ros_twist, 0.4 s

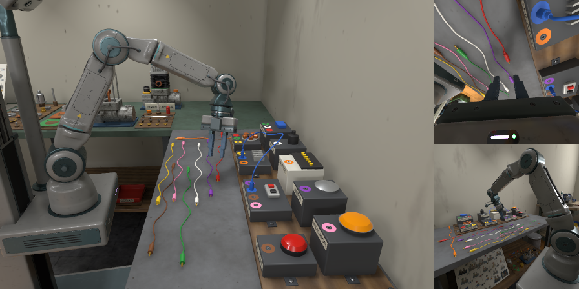R 534 -48 98, -16 -30 -94, 87 -49 1, 28. Camera 366 -942 495, 17 91 -37, 98 -19 0

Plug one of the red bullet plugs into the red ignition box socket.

twist: {linear: {x: 0.043, y: 0.137, z: -0.066}, angular: {x: -0.77, y: 0.30, z: 0.52}}
gripper: {position: 0.028}
